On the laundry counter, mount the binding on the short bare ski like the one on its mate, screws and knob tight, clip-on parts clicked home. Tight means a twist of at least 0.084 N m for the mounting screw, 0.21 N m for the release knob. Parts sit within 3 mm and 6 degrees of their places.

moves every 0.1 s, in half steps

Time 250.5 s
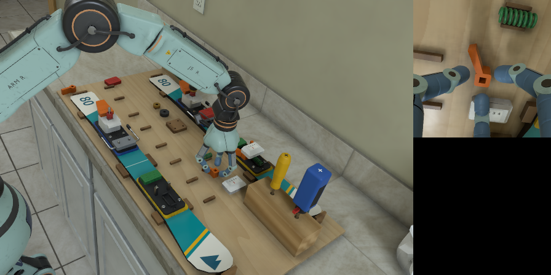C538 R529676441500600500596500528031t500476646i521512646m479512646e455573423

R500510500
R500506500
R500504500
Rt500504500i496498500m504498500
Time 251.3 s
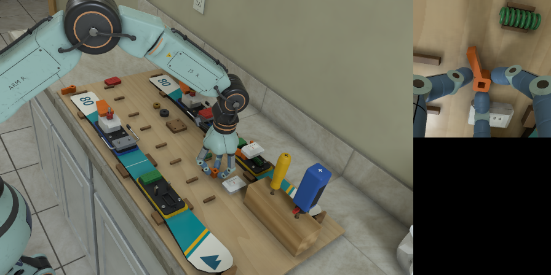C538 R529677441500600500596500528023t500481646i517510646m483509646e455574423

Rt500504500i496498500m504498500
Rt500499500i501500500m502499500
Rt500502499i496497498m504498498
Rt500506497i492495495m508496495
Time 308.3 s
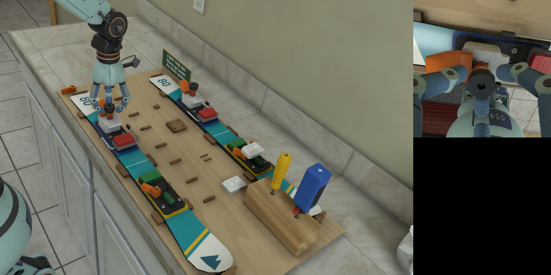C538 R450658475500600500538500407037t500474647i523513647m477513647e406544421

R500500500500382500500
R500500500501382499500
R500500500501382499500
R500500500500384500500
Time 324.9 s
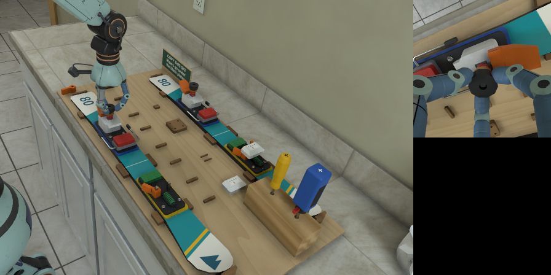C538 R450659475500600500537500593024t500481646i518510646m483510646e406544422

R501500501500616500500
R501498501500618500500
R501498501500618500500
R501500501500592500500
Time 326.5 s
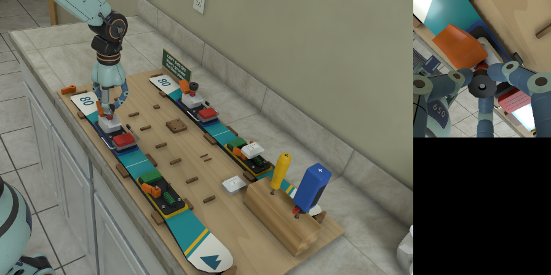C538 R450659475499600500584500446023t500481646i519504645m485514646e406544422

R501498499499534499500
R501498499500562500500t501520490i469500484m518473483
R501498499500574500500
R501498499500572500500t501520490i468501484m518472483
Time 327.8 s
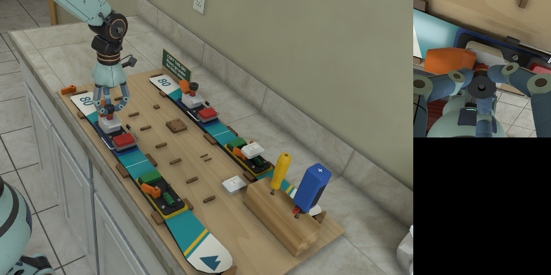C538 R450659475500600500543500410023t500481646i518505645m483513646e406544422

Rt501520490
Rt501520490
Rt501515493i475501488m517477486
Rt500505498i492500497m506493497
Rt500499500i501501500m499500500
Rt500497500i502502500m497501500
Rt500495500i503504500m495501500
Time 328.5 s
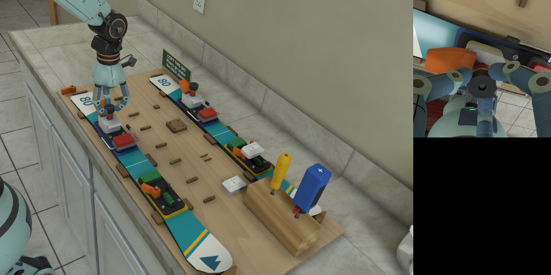C538 R450659475500600500542500409028t500479646i520505646m482514647e406544422

Ri502503500
Rt500498500
Rt500499500i501502500
R500496500t500499500i501503501m499499500
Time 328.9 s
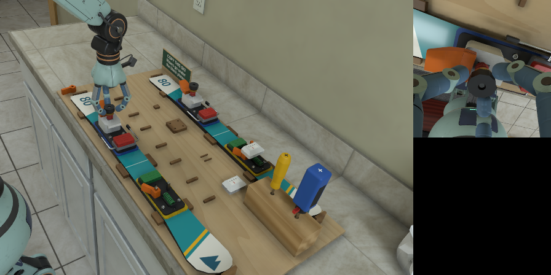C538 R450659475500600500542500409034t500475646i522508646m479515647e406544422

R499478501500498500500i501504501
R494458508500494500500t500499500i500504501
R474456531500484500500m499499500
R452466556500474500500t500504500i495499500m504496500
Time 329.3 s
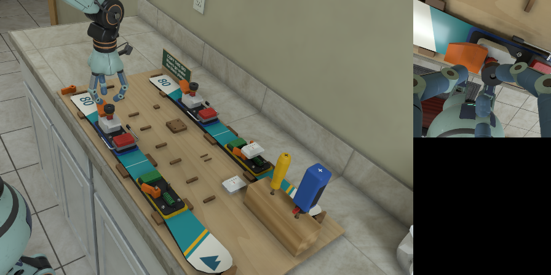C538 R446651480500600500549500413036t500474646i522513647m478514647e404543420

R437482576500462500500
R432494585500452500500t500504500m505497500
R428502586501446501500i497499499m503498499
R426506587501442501500t500508497i489494495m511494495
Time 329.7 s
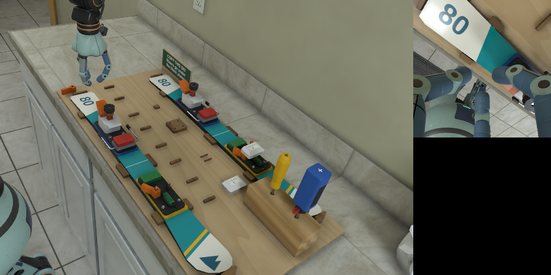C538 R431649498500600500577499437025t500479646i517510646m483510646e403545426

R428514586501440501500t500503499i495497498m505497498
R429522585501440501500t500510496i488493494m513492494
R432534582501442501500t500500501i500500501m501500500
R435546579501446501500t500497502i506503503m494504503
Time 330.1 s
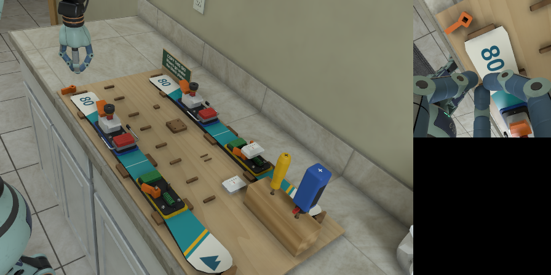C538 R416655516501600500597499476007t500485644i509506643m492505643e403549440

R443562568501454501500
R456572552501464501500
R476566530501478501500
R493550510501490501500
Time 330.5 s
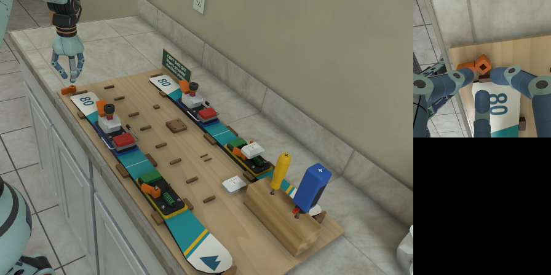C538 R408669526500600500600500499022t500481646i516509646m484510646e402557454

R500526500m499500500
hold
hold
R500508500
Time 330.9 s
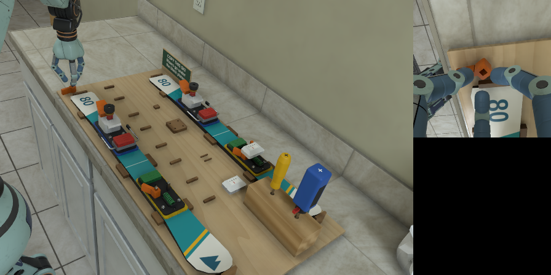C538 R408671526500600500600500499022t500481646i517509646m483510646e402558456

R500516500
R501520501501498499500
R501522501
R500520500
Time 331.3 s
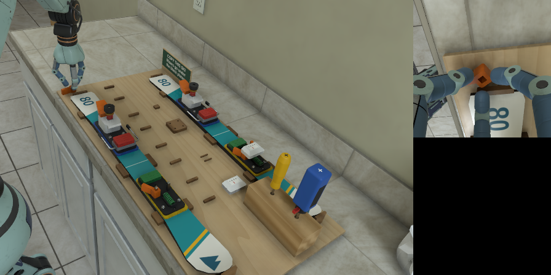C538 R408675526500600501600500500022t500481646i517509646m483510646e402559457

R500516500
R501510499
R501506499
R500502500
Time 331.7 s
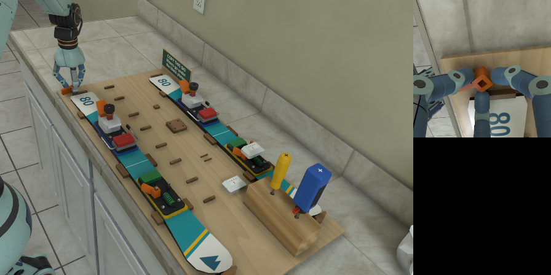C538 R408677526500600501600500500022t500481646i517509646m483510646e402560459

hold
Rt500505500i497498500m504498500
hold
Ri496498500m504498500
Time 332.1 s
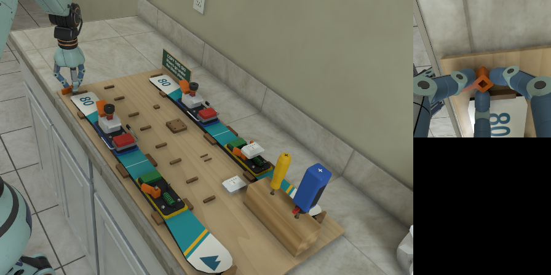C538 R408677526500600501600500500019t500483647i516509647m485509647e402560459

Rt500501499i498499499m502498499
Rt500505497i494497496m507496496
Rt500508496i490494494m511493494
Ri490494495m511493494
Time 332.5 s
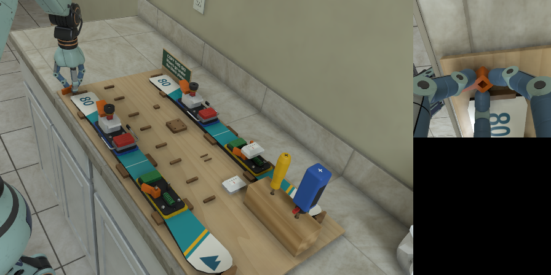C538 R408677526500600501600500500017t500484646i515508646m485509646e402560459

R500496500i490495495
R500492500
R500486500
R499482499
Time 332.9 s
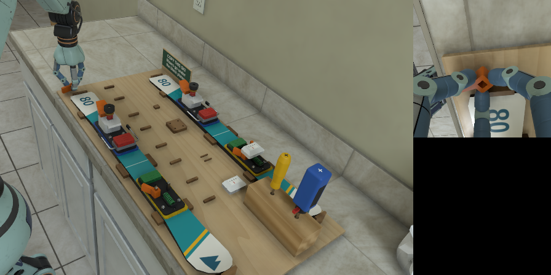C538 R408675526500600501600500500017t500484646i514508646m485509646e402560458

R499478499
R500480500
R500488500
hold
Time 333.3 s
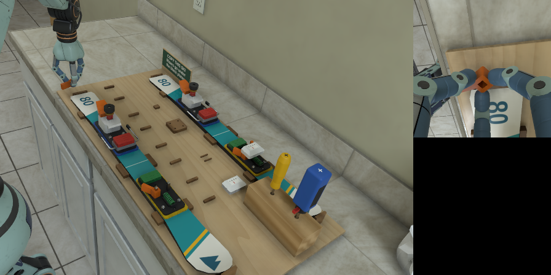C538 R408672526500600501600500500017t500484646i514508646m485509646e402558456

hold
hold
R506476492500506500500
R513450476500514500500
R523440444500524500500
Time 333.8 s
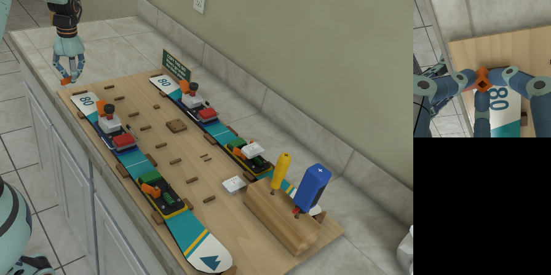C538 R410665522500600501600500493017t500484646i514508646m485509646e402555452

R533442417499534501500i490496496
R539454400499542501500
R540468393499546501500
R541482388499548501500
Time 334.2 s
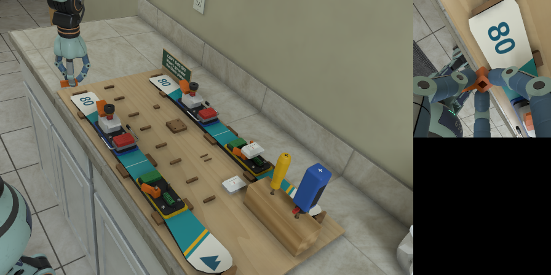C538 R418656500499600501593501462017t500484646i514508646m485508646e402546432

R544492388497552500500
R549498390497556500500
R553500391499558499500
R557500396499560499500
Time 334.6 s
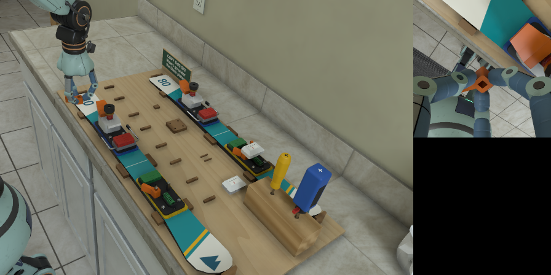C538 R429656476500600502569502427017t500484646i514508646m485508646e399542415

R563500398499562501500
R571500401499562501500
R578500406497562500500
R584500411497562500500
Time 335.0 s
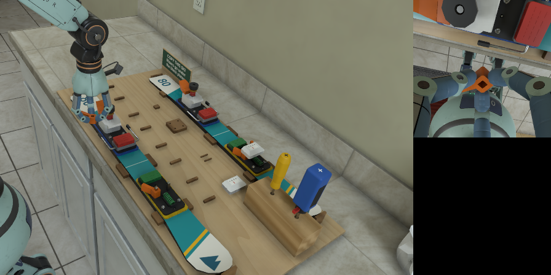C538 R444656455499600502529503404017t500484646i514508646m485508646e394540408

R589502414497562500500
R594502421497560500500
R599500424497558500500
R601502428497554500500
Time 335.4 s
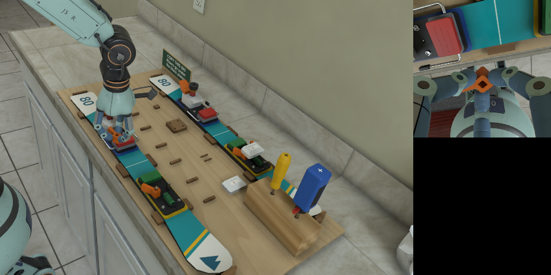C538 R464656438498600503485502401017t500484646i514508646m485508646e399541411

R604502431497552500500
R603502434497548500500
R605504435497544500500
R602512435497540500500
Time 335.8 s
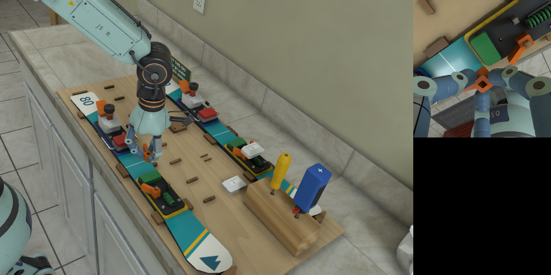C538 R486656425498600502451501413017t500484646i514508646m485508646e414545413

R592522440499534499500
R562534458499522499500
R530540479499512499500
R511526494
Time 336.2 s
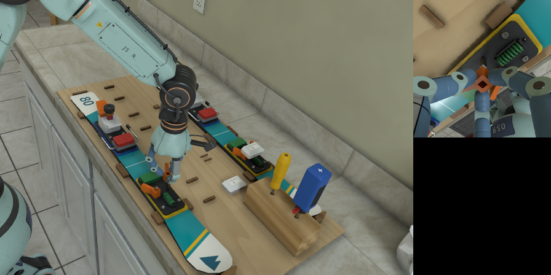C538 R497663417498600502439500421017t500484646i514508646m485508646e427550412

R503510497499502499500
R501502499
hold
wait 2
R501502501499498499500
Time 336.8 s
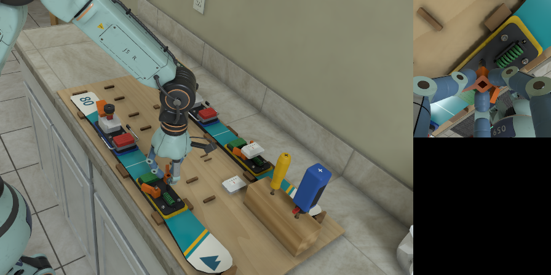C538 R497663417498600502439500421017t500484646i514508646m485508646e428550412

R503504503499496499500
R503506503
R501510501
R500516500
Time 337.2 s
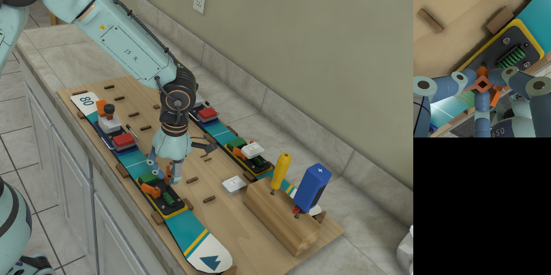C538 R498665417499600501440500420017t500484646i514508646m485508646e429551413

R499520499
R500522500
R500522500
R500520500
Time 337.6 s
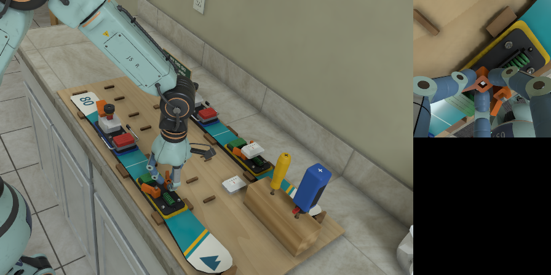C538 R498669417499600501440500420017t500484646i514508646m485508646e432552413

R500520500
hold
hold
R500502500
hold
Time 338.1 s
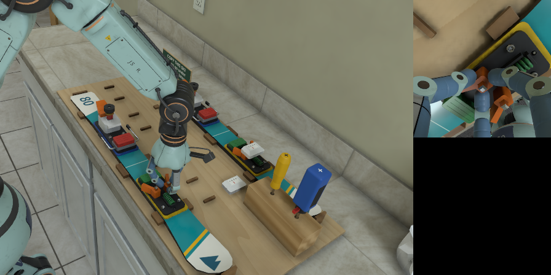C538 R498672417499600501440500420018t500484646i515508646m485509646e433553413

Rt500506497i493498497m509495495
Rt500502499i498499499m503498499
Rt500499500i501500500m499501500
Rt500497500i502501500m498501500
R500502500t500498500
hold
R500496500500498500500
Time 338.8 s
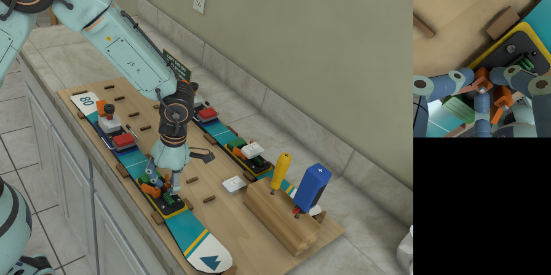C538 R498672417499600501440500420022t500481646i516509646m483510646e433553413

R504478501500494500500t500499500
R513460504500486500500t500493500i505503500m495503500
R537458511500464500500t500484500i514508500m487508500
R562468520499440499500
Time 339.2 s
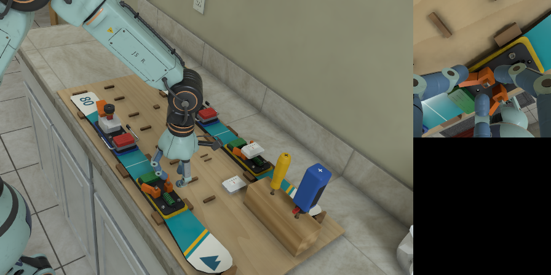C538 R503664419499600501458500409040t500471646i524513646m476514646e432553413

R571484523500428500500
R569496521501424499500
R565500520501424499500
R561500519500424497500
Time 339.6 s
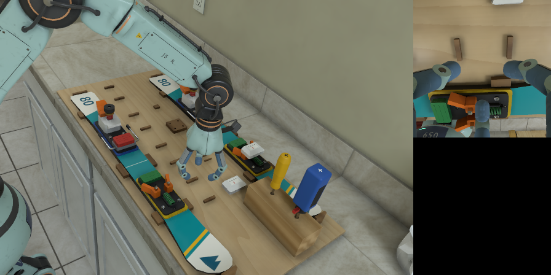C538 R518663424499600500513500401053t500465646i530517646m470517646e442559415

R559502520500422497500
R561502521501422499500
R564502519501424499500
R566506519501424499500
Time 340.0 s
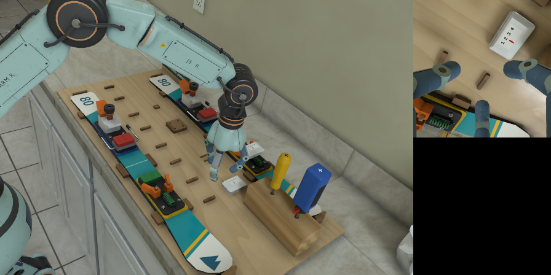C538 R532663428499600500566501425053t500465646i530517646m470517646e451568417

R569520521500426497500
R566534521500432497500
R542542514500454500500
R518540507501478499500
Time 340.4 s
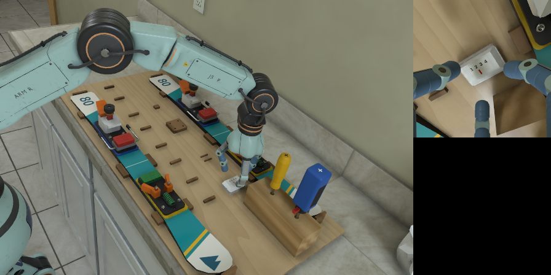C538 R543671432499600500591501458053t500465646i530517646m470518646e462581419

R504524501
hold
R499502499500500500500
R500500500
hold
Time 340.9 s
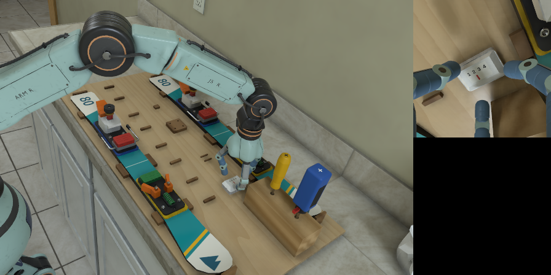C538 R544673432500600500592500460053t500465646i530517646m470517646e463582419

R500502500
R499508501499500499500
R500516503
R501520504497500500500
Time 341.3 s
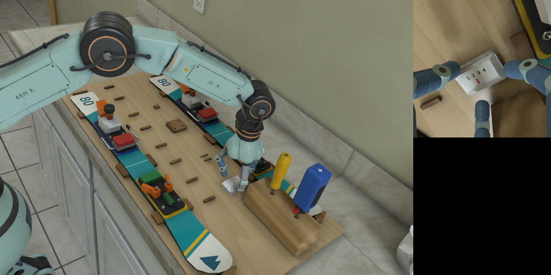C538 R544675432500600499592500460053t500465646i530517646m470517646e463583419

R504522504
R503520503
R500516500
R499510499
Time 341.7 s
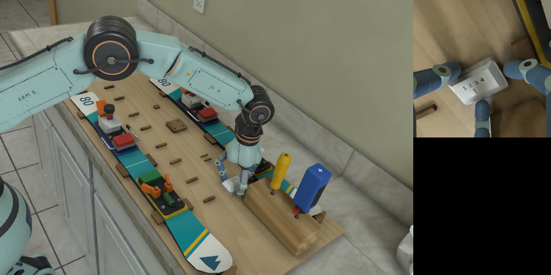C538 R544679433500600499592499460053t500465646i530517646m470517646e464585420

R500506500
hold
hold
Rt500504500i496498501m504497500
Ri492496501
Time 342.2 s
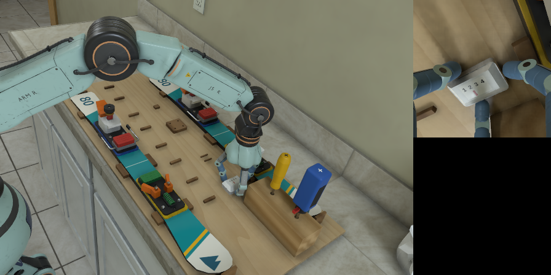C538 R544679433500600499592499460050t500467646i529516646m472516646e465585420

Rt500504500i497498500
Rt500504500i495498500m504498500
Rt500502500i497498499m504498499
Rt500506498i491495497m509495497
Rt500510496i486492494m513492494
Ri486492494m514492494
Rt500510497m513492495
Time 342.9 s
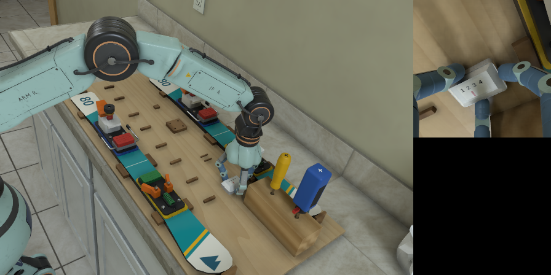C538 R544679433500600499592499460042t500470646i524514646m475515646e465585420

R500496500
R500492500
R500486500
R500480500
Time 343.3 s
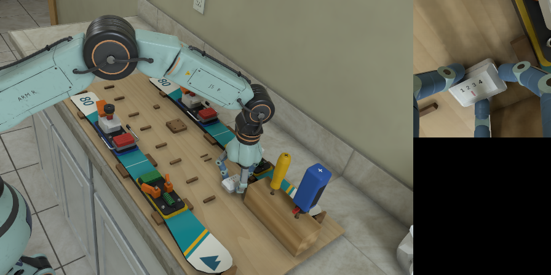C538 R544677433500600499592499460042t500470646i524514646m475515646e464584420

R500478500
R501480499
R501488499
R500496500
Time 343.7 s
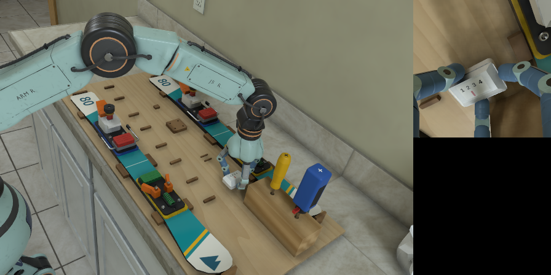C538 R544674433500600499592499460042t500470646i524514646m475515646e463583420

hold
hold
R490476496
R477452491
R449442480
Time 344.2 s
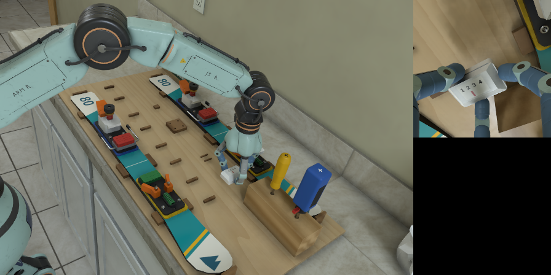C538 R541667431500600499592499460042t500470646i524514646m475515646e461579419

R422444470501498501500
R404454463i488494495m512491495
R398470460501500501500
R396482457
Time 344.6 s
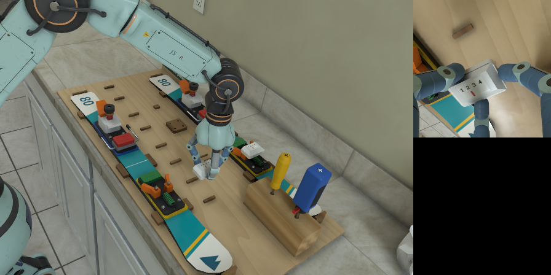C538 R520659423500600500592500460042t500470646i524514646m474514646e444561415

R394492459501500504500
R398506460
R407520463
R438532474
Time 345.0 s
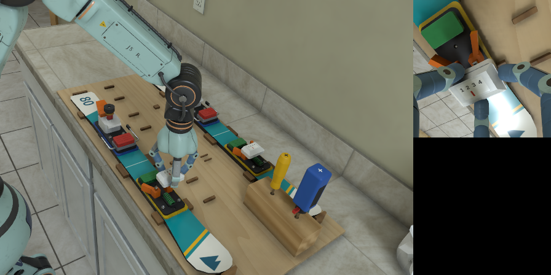C538 R499661415499600501592501460042t500470646i524514646m474514646e429551412

R472536489
R492524497
Rt500511496i489493496
hold
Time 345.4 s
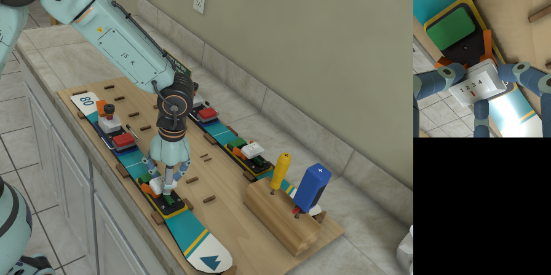C538 R497665414499600501592502460042t500470646i524514646m474514646e429551412

hold
R504504501501498501500
R506508503501496501500
R504508501
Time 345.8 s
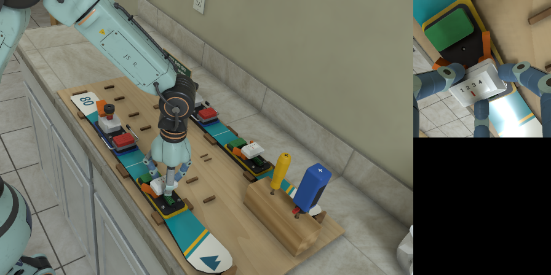C538 R497667414498600501592502462042t500470646i524514646m474514646e430551412

R500506500500498500500
R500506500
R500508500
R500508500
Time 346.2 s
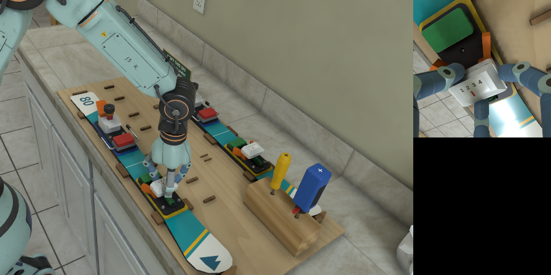C538 R497668414498600501593502463042t500470646i524514646m474514646e431552412

R500506500
hold
hold
Rt500505498i495497498m506496498
Rt500501500i499500500m501500500
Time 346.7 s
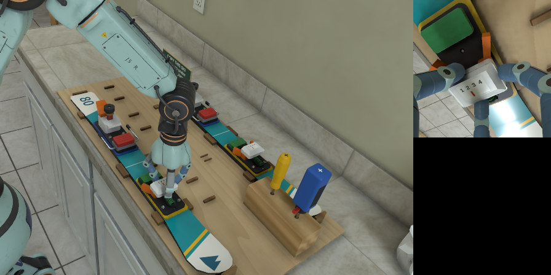C538 R497668414498600501593502463042t500470646i524513646m474514646e431552412

Rt500498500i502501500m498501500
hold
R500496500
R500484500
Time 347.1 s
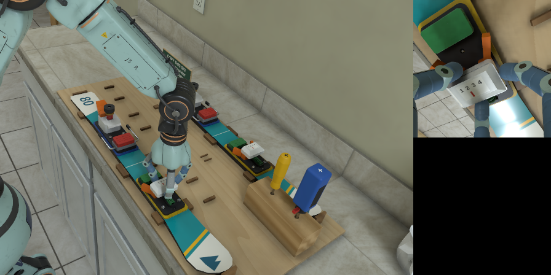C538 R497668414498600501593502463046t500468646i526515646m472516646e431552412

R500474500
R500476500i501501500
R494482500499500499500t500511501i491495501m509495501
R486490500497500497500
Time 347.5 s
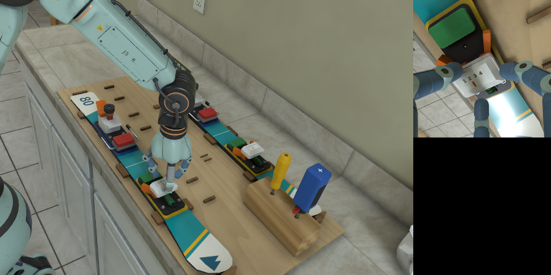C538 R497663414498600501593502463044t500470646i525514646m473515646e428550412

R484496499t500512500i490495500m510495500
R490498499499500499500i493496500m509496500
Rt500512495i486492493m515492493
Rt500505500i496498500m504498500
